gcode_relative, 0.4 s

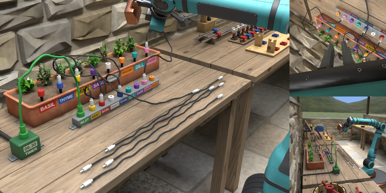R 544 29 1138, 55 -41 -73, -34 69 -64, 19. Camera -297 969 1527, 61 -65 -46, -72 -69 1

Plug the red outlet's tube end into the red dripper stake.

G91 G1 X-0.9 Y-52.2 Z1.1 A5.5 B-2.4 C-15.7 S18.8
